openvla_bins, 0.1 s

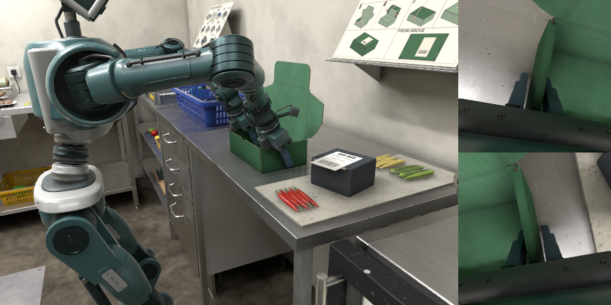R 171 26 1059, 45 77 46, 40 29 -87, 24. L 88 -42 1259, 45 77 45, 38 29 -88, 24. Base. Camera 402, -4 -94 -33

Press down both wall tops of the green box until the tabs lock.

128 128 128 128 128 128 57 128 128 128 128 128 128 55 128 128 128
